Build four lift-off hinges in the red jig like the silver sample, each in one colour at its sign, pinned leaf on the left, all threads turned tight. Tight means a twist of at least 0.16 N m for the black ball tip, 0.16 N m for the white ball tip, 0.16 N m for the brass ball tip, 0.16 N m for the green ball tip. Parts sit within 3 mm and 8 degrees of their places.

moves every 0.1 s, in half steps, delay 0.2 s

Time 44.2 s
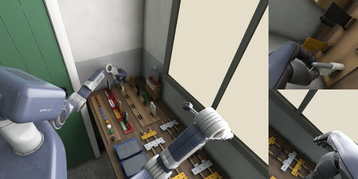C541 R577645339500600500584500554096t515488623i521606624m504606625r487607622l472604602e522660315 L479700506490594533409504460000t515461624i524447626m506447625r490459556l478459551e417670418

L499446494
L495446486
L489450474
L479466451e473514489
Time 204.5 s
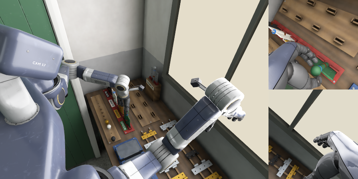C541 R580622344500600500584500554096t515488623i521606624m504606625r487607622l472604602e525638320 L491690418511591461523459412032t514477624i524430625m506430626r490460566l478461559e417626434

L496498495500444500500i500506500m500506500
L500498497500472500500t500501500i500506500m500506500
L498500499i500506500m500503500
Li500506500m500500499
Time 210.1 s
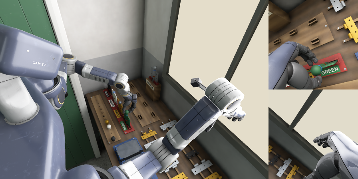C541 R580622344500600500584500554096t515488623i521606624m504606625r487607622l472604602e525638320 L492690418477591466448459425032t515476624i523430625m507429626r490459565l479461560e414618436

L491500498500386500500e519528494
L491500496502386501500e520532493
L491498496502390501500t500496500i500504500m500505499e522534491
L492498494500404500500i500505500m500506499e517532490
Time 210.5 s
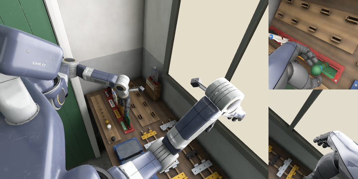C541 R580622344500600500584500554096t515488623i521606624m504606625r487607622l472604602e525638320 L491690418506591459513459410032t515476624i523430625m507429626r490460566l479461560e417624435

L494500495500426500500t500496500i500505500m500505500e513526492
L496500495500458500500t500496500i500505500m500504500
Lt500501500i500505500m500505500
L498500499500498500500t501500500i500501500m500501500
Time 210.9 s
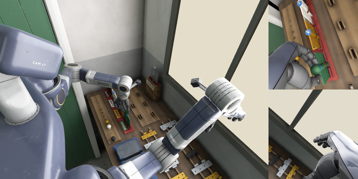C541 R580623344500600500584500554096t515488623i521606624m504606625r487607622l472604602e525638320 L491690418529591472566459437023t515473624i524436626m507435625r490460566l479461560e419630433

Lt501494499i500502499m499502499r500500499l500500499
L500498497t501487497i499503498m499503498r500500497l500500497
Lt502484496i499506498m499506498
L500498497500504500500t502482495i499508498m500507497r500500497l501500497
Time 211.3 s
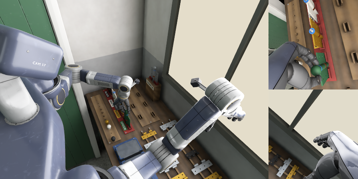C541 R580622344500600500584500554096t515488623i521606624m504606625r487607622l472604602e525638320 L491690418530591472567459437021t515473624i524437625m506437625r490460566l479461559e419630433

L500498500500528500500t503473490i498514495m500513494r500500497
L503500502500556500500t504469487i498516494m500515493r500500497l501499498
L506500502500582500500t504468487i497518494m499516493r500500497l500500498e493468510
L506498502501600498500i497517494r500500497l500500498
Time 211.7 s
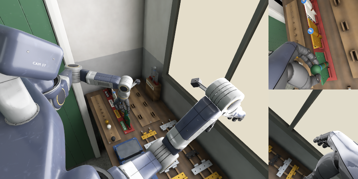C541 R580622344500600500584500554096t515488623i521606624m504606625r487607622l472604602e525638320 L491690417525591468557459429018t515470624i524437625m506437625r490460561l479461556e418628434

L507500500501608498500l500500498e488464509
L508500496502610501500r500499498l500499498
L509500494502610501500e495470506
L508500493500610500500e492478504
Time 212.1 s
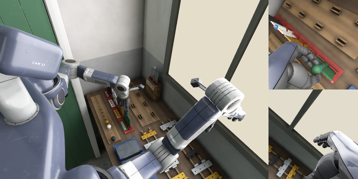C541 R580622344500600500584500554096t515488623i521606624m504606625r487607622l472604602e525638320 L492690418492591460484459410018t515470624i524437625m506438625r490460558l479460553e416620436

L505500494501612498500t503468486r499499499l500499499e493482502
L504500491501612498500e498482503
L503500490500610500500e503488502
L501500488500610500500r500499499e509492502
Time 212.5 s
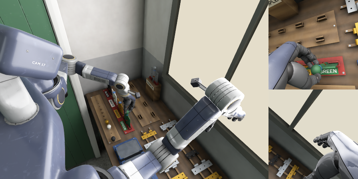C541 R580622344500600500584500554096t515488623i521606624m504606625r487607622l472604602e525638320 L492690417465591478423459452018t515470624i524437625m506438625r490459557l478459551e415615436

L500500487501612498500e510500500
L497500488501612498500e513502500
L496500489498610499500e516506499
L494500491498610499500e518508499
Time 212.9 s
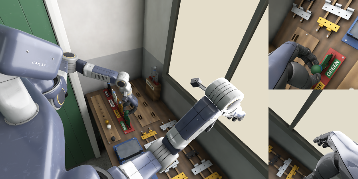C541 R580622344500600500584500554096t515488623i521606624m504606625r487607622l472604602e525638320 L492690417461591511412459524018t515470624i524437625m506438625r490458556l478459551e416614437

L493500490500612500500e523504500
L492500491500608500500e526502499
L492500494500592500500e521504499
L494500495500574500500t500469486i497518493m500514493r500499499e516502499
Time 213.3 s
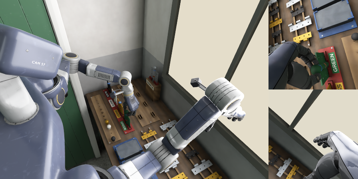C541 R580622344500600500584500554096t515488623i521606624m504606625r487607622l472604602e525638320 L492690416478591534450459576017t516470624i524437625m506438625r490458556l478459551e420615437

L494500495500560500500e516500499
L492500497500552500500t495469487m500512494e513500500
L492500497499544502500e510500500
L494500498500540500500e510496500
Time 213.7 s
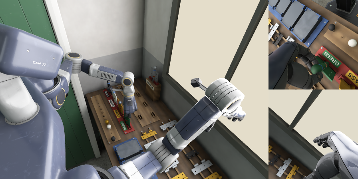C541 R580623344500600500584500554096t515488623i521606624m504606625r487607622l472604602e525638320 L492690416498591541495459591016t522469624i523436625m506440625r490457556l478459551e423614437

L496500499500536500500t492469487
L494500501500530500500
L496500499500524500500t489470487
L496500499500520500500
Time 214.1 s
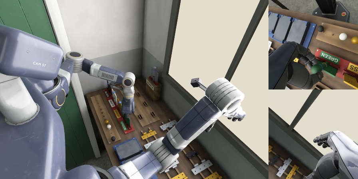C541 R580622344500600500584500554096t515488623i521606624m504606625r487607622l472604602e525638320 L491690416510591539522459589016t522469624i523436625m505440625r490457556l478459551e424614437

L496500499500514500500
Lt487470487
hold
Lt486470487
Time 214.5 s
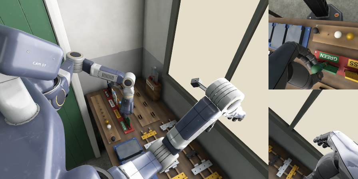C541 R580622344500600500584500554096t515488623i521606624m504606625r487607622l472604602e525638320 L491690416514591538530459586016t520469624i523436625m505440625r490457556l478459551e424614437

Lt491477491i499514495m501509495
Lt496492498i500505499m500503499
Lt502500500i500499500m500499500
Lt501502500i499498500m500498500
Lt501502500i499497500m500497500
Lt500503500i499496500m500496500
L498500499t497505500i500496500m500493500r500502504l500500503
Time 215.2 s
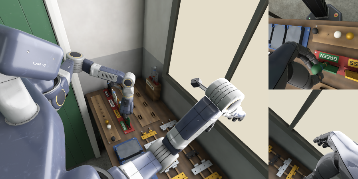C541 R580622344500600500584500554096t515488623i521606624m504606625r487607622l472604602e525638320 L491690416514591538531459586022t522472624i523434626m505437625r490457556l478459551e424614437

Lt495504500i501498500m501494500r500501503l500501503
Lt495502500i501499500r500502506l501502506
Lt496500500m501499500r500501504
Ll500500503
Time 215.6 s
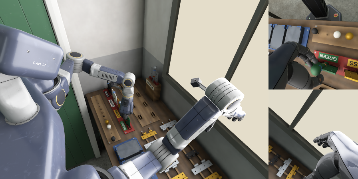C541 R580622344500600500584500554096t515488623i521606624m504606625r487607622l472604602e525638320 L491691416514591538531460586031t518476624i523431626m505430625r490459559l478459554e424614437

Lr500500502l500500502
Lr500500502l500500502
Lr500500502
Lr500500502
L500496497r500500502
L498484499
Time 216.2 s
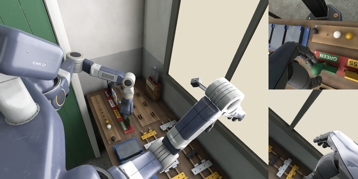C541 R580622344500600500584500554096t515488623i521606624m504606625r487607622l472604602e525638320 L491691416514591538531460586031t515476624i523430626m506430625r490460565l478461559e424614437

L496472499502496501500t500502500i500498500m500498500
L486464499500478500500
L477462500500458500500e468482503
L465474503500434500500e452486501
